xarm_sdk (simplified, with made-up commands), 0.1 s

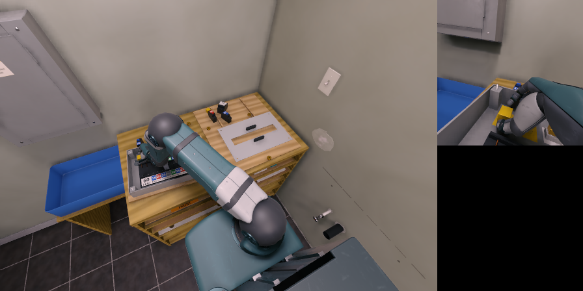R 663 323 50, 23 55 -80, 97 -13 19, 21, tips 15 21 125, 16 71 125, 6 44 73. Base. Head -24 54. Camera 7 143 870, 54 -24 -81, -41 -91 0
arm.set_servo_cartesian([662.5, 323.1, 49.9, 166.6, -34.4, 90.4])
arm.set_gripper_position(188)
arm.move_thumb(15.3, 21.3, 124.6)
arm.move_index(15.7, 71.5, 125.3)
arm.move_middle(6.3, 43.5, 73.4)
base.move(0.0, 0.0, 0.0)
head.move(-24.4, 53.9)

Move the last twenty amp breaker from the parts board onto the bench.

arm.set_servo_cartesian([662.6, 323.1, 53.8, 166.5, -34.4, 90.4])
arm.set_gripper_position(192)
arm.move_thumb(14.9, 21.5, 124.6)
arm.move_middle(5.7, 43.5, 74.1)
base.move(-0.1, 0.0, 0.0)
head.move(-24.3, 53.9)
